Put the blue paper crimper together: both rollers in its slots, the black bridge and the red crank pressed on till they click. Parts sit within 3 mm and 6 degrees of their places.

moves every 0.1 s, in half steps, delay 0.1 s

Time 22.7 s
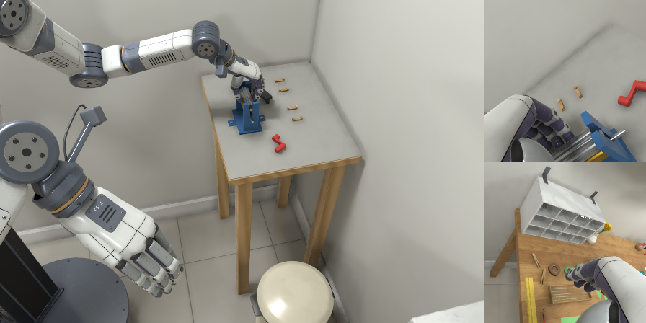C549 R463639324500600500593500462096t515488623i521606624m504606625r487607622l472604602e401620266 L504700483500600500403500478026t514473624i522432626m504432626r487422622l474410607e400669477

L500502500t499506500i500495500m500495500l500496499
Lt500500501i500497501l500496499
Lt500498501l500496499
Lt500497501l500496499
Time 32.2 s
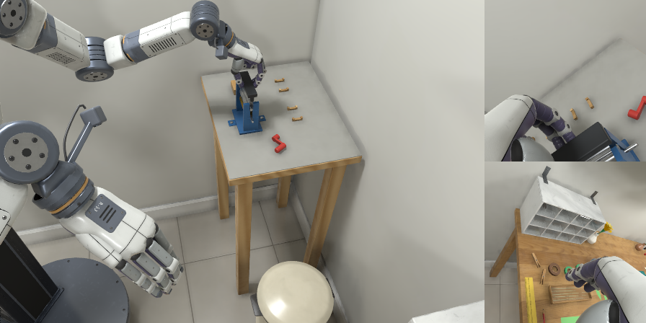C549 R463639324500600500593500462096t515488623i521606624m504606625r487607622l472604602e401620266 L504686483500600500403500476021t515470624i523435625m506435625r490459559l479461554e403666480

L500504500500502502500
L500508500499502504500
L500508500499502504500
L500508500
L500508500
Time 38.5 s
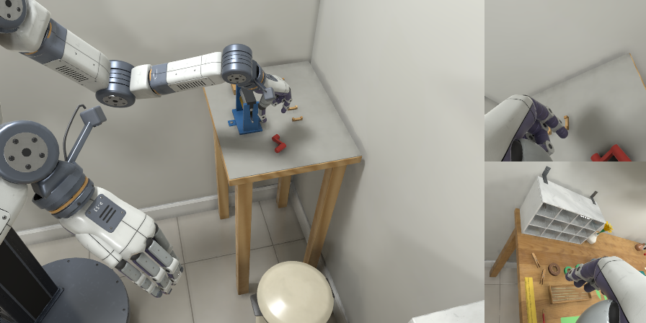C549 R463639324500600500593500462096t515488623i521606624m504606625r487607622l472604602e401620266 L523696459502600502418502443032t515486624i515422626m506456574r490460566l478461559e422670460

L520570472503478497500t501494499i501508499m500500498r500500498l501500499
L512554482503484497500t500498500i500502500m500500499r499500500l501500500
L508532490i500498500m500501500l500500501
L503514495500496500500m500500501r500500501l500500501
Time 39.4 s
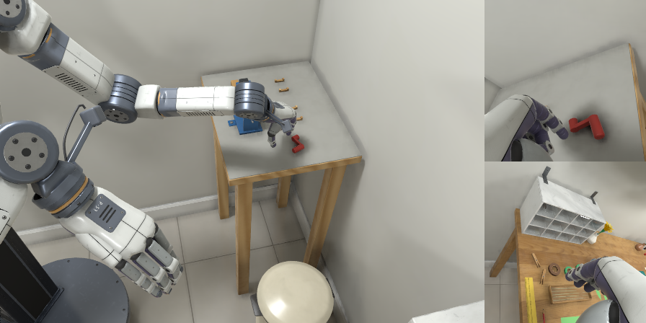C549 R463639324500600500593500462096t515488623i521606624m504606625r487607622l472604602e401620266 L527710453503600503428505431029t515484624i515423625m506456574r490460566l479461560e426672449

L547502502500516498500
L561508501500522500500
L560518498500522500500
L539526498500514500500
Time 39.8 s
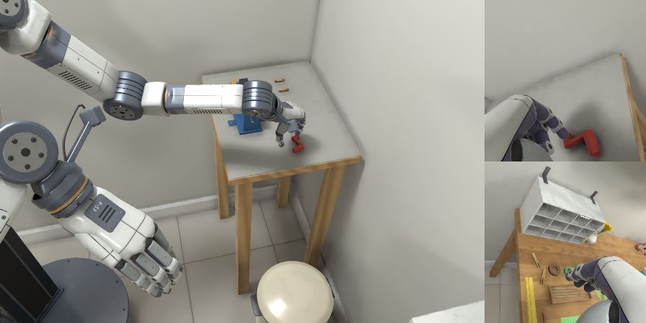C549 R463639324500600500593500462096t515488623i521606624m504606625r487607622l472604602e401620266 L535710453504600503422505438029t515484624i515423625m506456574r490460566l479461560e431669449

L516532499
L502536500500502498500
L500534500
L500522500
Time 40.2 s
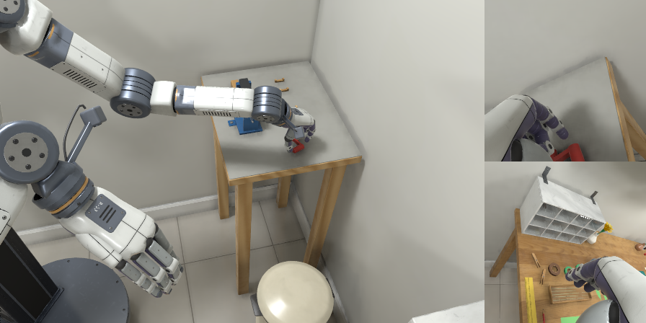C549 R463639324500600500593500462096t515488623i521606624m504606625r487607622l472604602e401620266 L540716453504600503418505443029t515484624i515423625m506456574r490460566l479461560e435667447

hold
hold
hold
Lt500488500i500512500
hold
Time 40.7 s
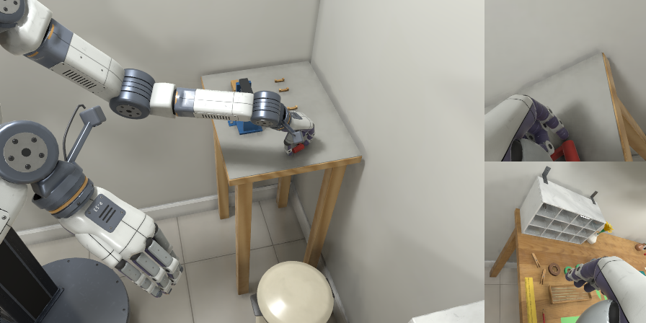C549 R463639324500600500593500462096t515488623i521606624m504606625r487607622l472604602e401620266 L540719453505600503418506443029t515484624i515423625m506456574r490460566l479461560e435667447

Lt500488500i500512500
Lt500500499i500502500
Lt501494498i501508497m500500499r500500499l500500499
Lt501487497i502515496m500500497r500500497l501500497
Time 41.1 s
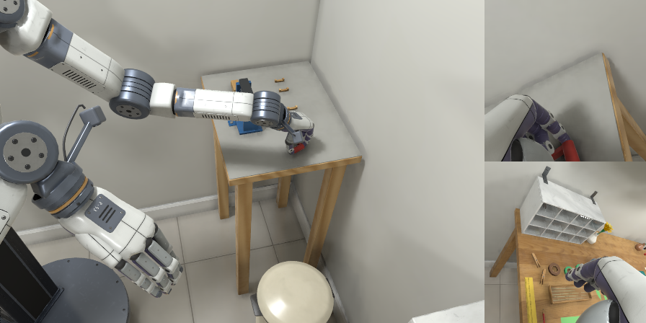C549 R463639324500600500593500462096t515488623i521606624m504606625r487607622l472604602e401620266 L540719453505600503418506443018t515476625i515431626m506456574r490460566l479461560e435667447

Lt502482496i503517495
Li502516496m500500497r500500497l501499497
L498488500500496500500t501482495i502517495m500500497r500500497l501500497
L494466501500488500500m500500497
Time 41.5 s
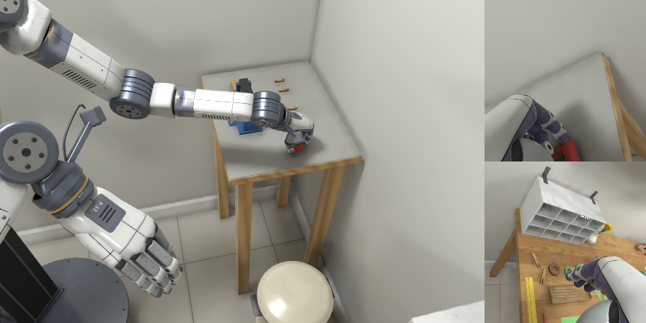C549 R463639324500600500593500462096t515488623i521606624m504606625r487607622l472604602e401620266 L540719453505600503418506443017t515476624i516433625m507456571r490460563l479461556e435667447

L487456501500478500500m500500497r500500497l500500498
L481466502500468500500
L477480501500462500500m500500497r500500497l500499498
L475486501500458500500
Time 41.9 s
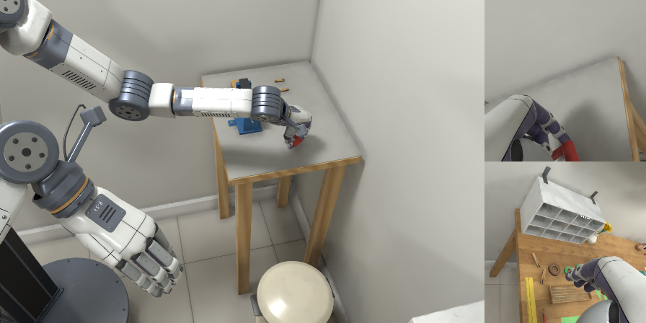C549 R463639324500600500593500462096t515488623i521606624m504606625r487607622l472604602e401620266 L538712454504600504427506432017t515476624i515433625m507456568r491460560l479460554e434668445

L475490501500458502500m500500497r499499498l500499498
L473490502500458502500
L473490502500460502500
L473490502500460500500m500499498r500499499l500499499e510496484
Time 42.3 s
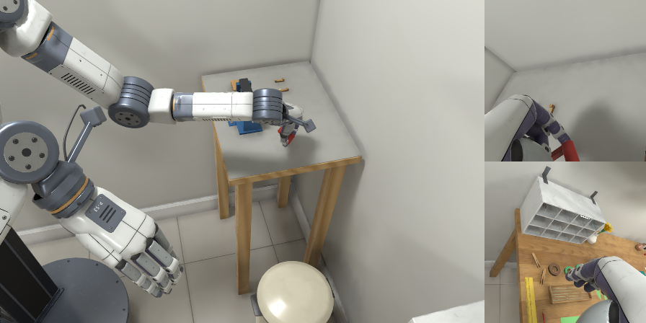C549 R463639324500600500593500462096t515488623i521606624m504606625r487607622l472604602e401620266 L533710454503600504449505414017t515476624i515433625m507456564r490459557l479459552e435668440

L475490503502460500500
L473492502502458502500
L475490501500458502500r500499499
L475488501500460500500
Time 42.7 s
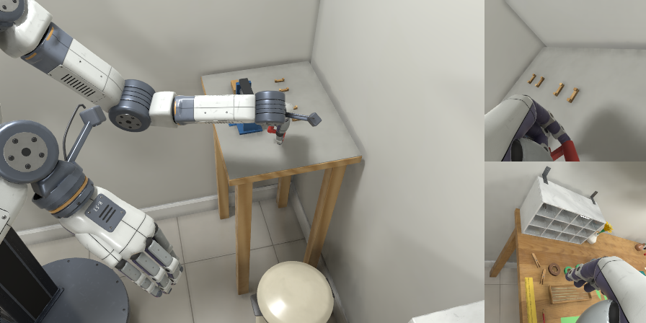C549 R463639324500600500593500462096t515488623i521606624m504606625r487607622l472604602e401620266 L527708455502600505475505403017t515476624i515433625m507455562r490458557l478458551e437667436

L475490503500460500500
L474492505500460502500
L477494513502460502500
L481500522502464502500
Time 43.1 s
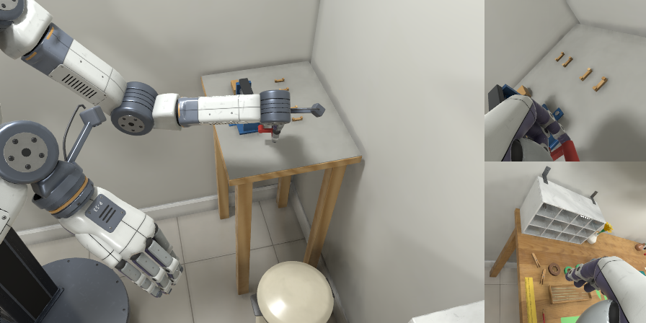C549 R463639324500600500593500462096t515488623i521606624m504606625r487607622l472604602e401620266 L522706455500600505504505400017t515476624i515433625m507455562r490458556l478458551e439666432

L487502522500474500500
L493502513500486500500
hold
hold
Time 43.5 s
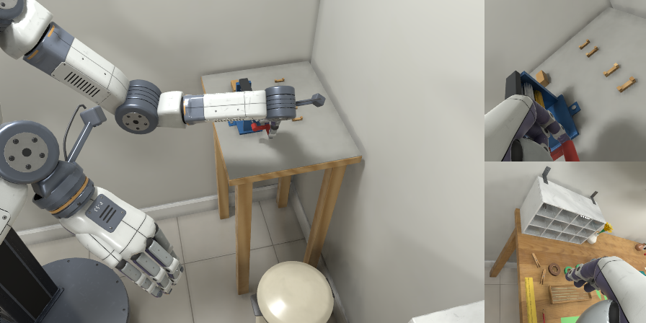C549 R463639324500600500593500462096t515488623i521606624m504606625r487607622l472604602e401620266 L519706459499600505522505403017t515476624i515433625m507455562r490458556l478458551e442664432

hold
L498500508500500498500
L497498514
L497498516500500498500
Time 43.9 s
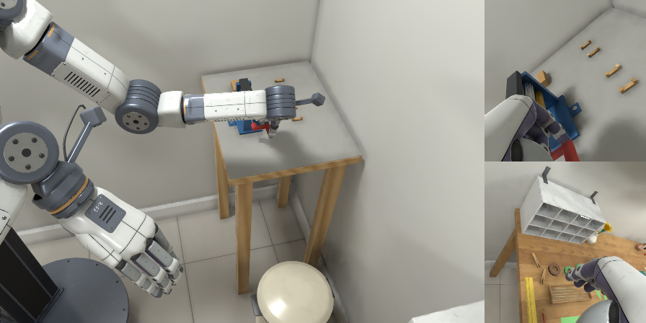C549 R463639324500600500593500462096t515488623i521606624m504606625r487607622l472604602e401620266 L519706460499600505523505403017t515476624i515433625m507455562r490458556l478458551e442664432

L497500514
L497502512
L497500512
hold
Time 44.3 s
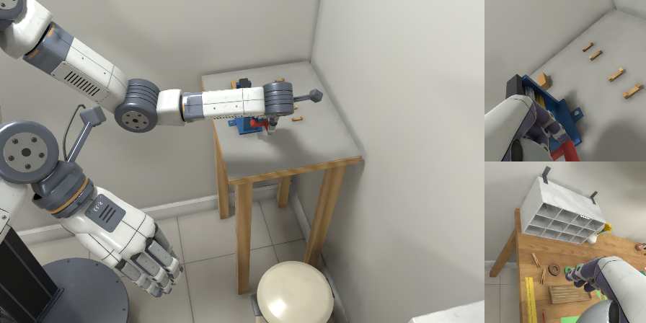C549 R463639324500600500593500462096t515488623i521606624m504606625r487607622l472604602e401620266 L518706463500600506523505403017t515476624i515433625m507455562r490458556l478458551e441665434

hold
hold
L499500506
L497500512
L497500514
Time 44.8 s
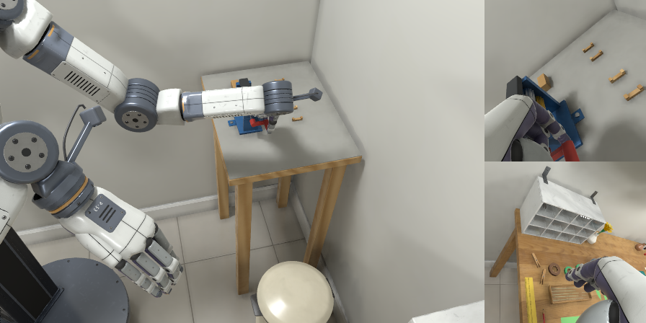C549 R463639324500600500593500462096t515488623i521606624m504606625r487607622l472604602e401620266 L518706464500600506523505403017t515476624i515433625m507455562r490458556l478458551e440665435

L498500510
L498500510
L498500510
hold
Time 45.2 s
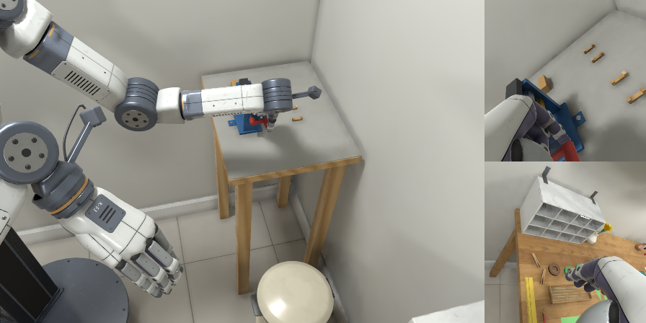C549 R463639324500600500593500462096t515488623i521606624m504606625r487607622l472604602e401620266 L518706465500600505523505403018t515477624i515434625m507455562r490458556l478458551e440665435

hold
hold
L500500500
L501500494
L503500488
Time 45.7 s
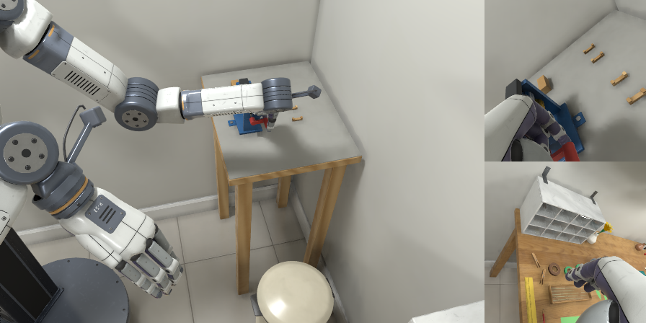C549 R463639324500600500593500462096t515488623i521606624m504606625r487607622l472604602e401620266 L518706465500600505523505403018t515478624i515435625m507455562r490458556l478458551e440665436

L503500484
hold
L502500492
hold
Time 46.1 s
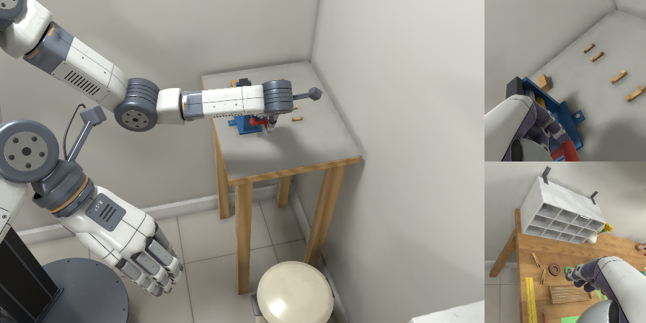C549 R463639324500600500593500462096t515488623i521606624m504606625r487607622l472604602e401620266 L518706464500600506523506403017t515475624i515432625m507455562r490458556l478458551e440665434

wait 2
L500500498t501492499i502510498
Lt500501500i500501500
L500500500t500502500i500498500
L500498502t500504500i500496500
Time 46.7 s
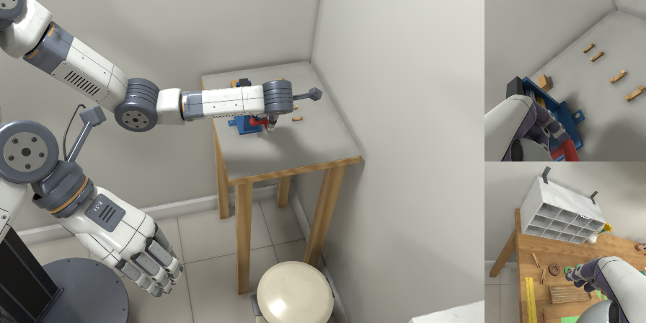C549 R463639324500600500593500462096t515488623i521606624m504606625r487607622l472604602e401620266 L518706463500600506523506403019t515476624i515430626m507455562r490458556l478458551e440665434

L500488502t500508500i500492499m500501503r500501502l500501501
L500472500m500501506r500503503l500502505
L501454494t500504501i500496500m500500507r500501506l500501504
L503440486m500500506r500501504l501502504
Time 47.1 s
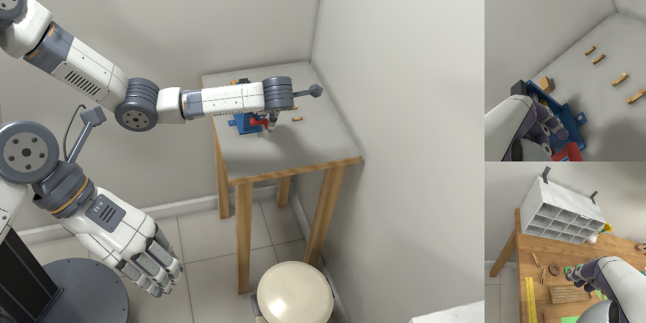C549 R463639324500600500593500462096t515488623i521606624m504606625r487607622l472604602e401620266 L518702463500600505523505403029t514483624i515422625m507456567r490460558l478460553e441665435

L508430471m500500506r500500503l501501504
L511428457r500500502l501501504e522482466
L512428452r500500502e524478446
L510434453r500500502e523476448
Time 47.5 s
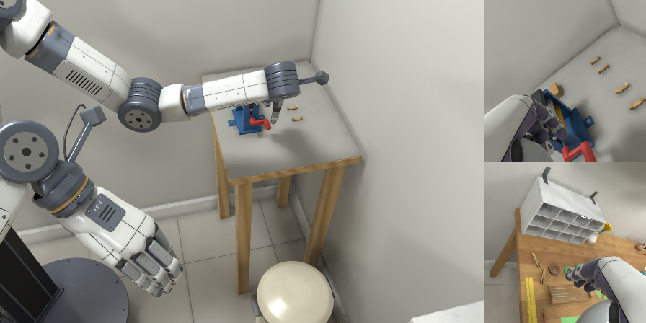C549 R463639324500600500593500462096t515488623i521606624m504606625r487607622l472604602e401620266 L520688457500600505523505403030t514484625i515422626m507456573r490460563l479461558e444662432

L508446463500500500500r500500502l500500501e518478463
L505464477r500500502e513484476
L502482490e507492485
L503494497
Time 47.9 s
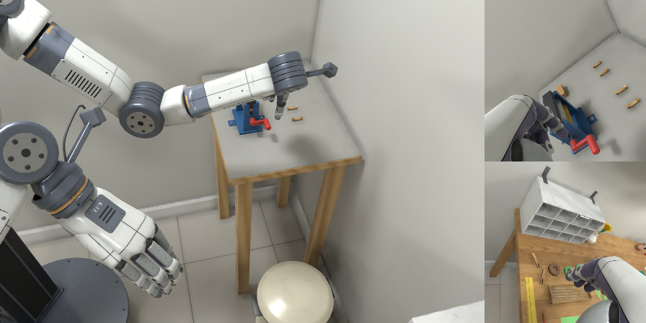C549 R463639324500600500593500462096t515488623i521606624m504606625r487607622l472604602e401620266 L521679451501600505523505403030t514484625i515422626m507456574r490460565l479461559e447658423

hold
hold
hold
hold
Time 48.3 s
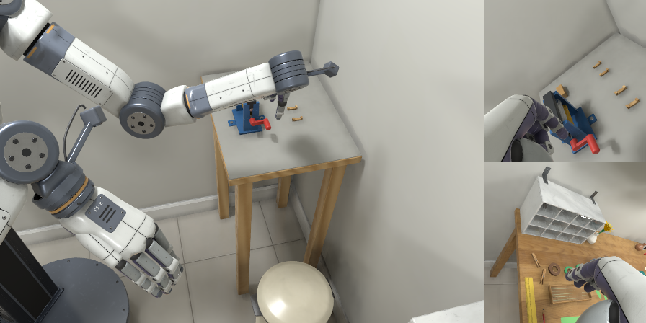C549 R463639324500600500593500462096t515488623i521606624m504606625r487607622l472604602e401620266 L521678450500600505523505403030t514484625i515422626m507456574r490460566l479461560e448658422

hold
hold
hold
hold
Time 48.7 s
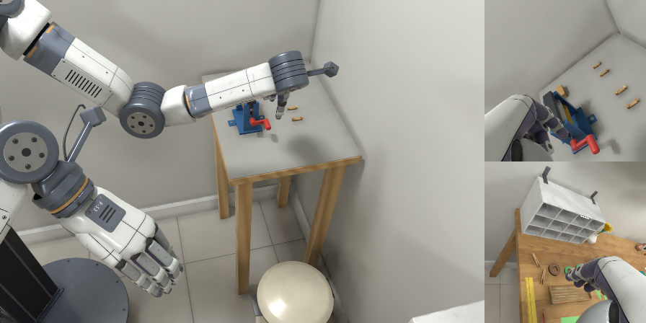C549 R463639324500600500593500462096t515488623i521606624m504606625r487607622l472604602e401620266 L521678450500600505523505403030t514484625i515422626m507456574r490460566l479461560e448658422

hold
